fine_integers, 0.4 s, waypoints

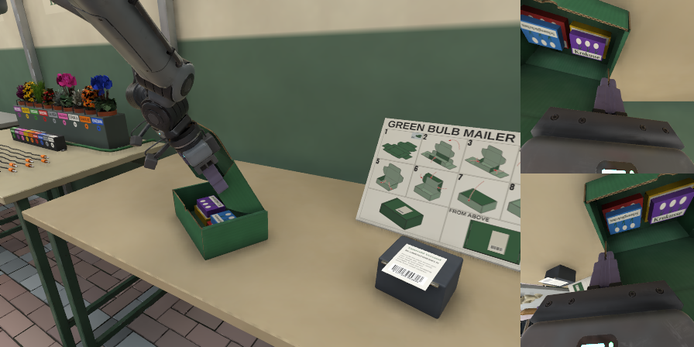R 480 -143 173, 46 9 -88, -13 99 3, 2. L 435 79 173, 45 9 -89, -26 97 -3, 2. Base. Camera 374 -795 458, 28 89 -37, 95 -31 -3
47965,-14255,17346,-1622,26528,852,172,43488,7895,17283,-3546,26371,414,172,0,0,0

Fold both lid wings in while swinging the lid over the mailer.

45912,-14853,13749,-1851,23687,1147,1,41409,7623,13861,-2820,23636,788,0,-4,-3,-1
